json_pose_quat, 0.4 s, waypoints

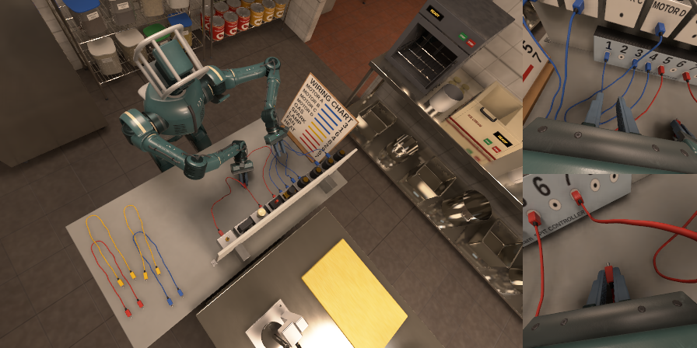R 487 39 16, 65 -33 -69, -45 -89 0, 13. L 513 267 128, 73 -10 -68, -13 -99 0, 24. Base. Camera 721 -419 1267, -15 41 -90, 71 68 19
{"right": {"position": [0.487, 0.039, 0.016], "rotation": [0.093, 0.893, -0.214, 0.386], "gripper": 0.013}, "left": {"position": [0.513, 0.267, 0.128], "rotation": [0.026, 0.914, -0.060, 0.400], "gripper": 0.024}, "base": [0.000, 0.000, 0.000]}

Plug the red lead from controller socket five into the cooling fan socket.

{"right": {"position": [0.480, 0.025, 0.069], "rotation": [0.084, 0.897, -0.196, 0.388], "gripper": 0.000}}
